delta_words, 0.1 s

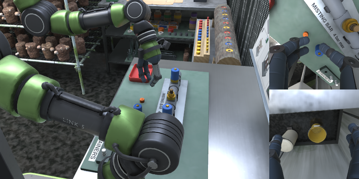R -43 529 295, 0 100 0, 98 0 -21, 126, tips 0 -75 146, 12 74 147, -12 74 147. L 32 495 748, -2 100 3, 52 3 -85, 19, tips 0 19 145, 12 -17 146, -12 -17 147. Base. Camera 617, -2 58 81, 100 4 0

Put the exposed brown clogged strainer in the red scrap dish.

R right 1 down 1 L right 47 up 15 near 32 ccw 1 tipleft 1 close 1t500499500i500500500m500500500 B500500500
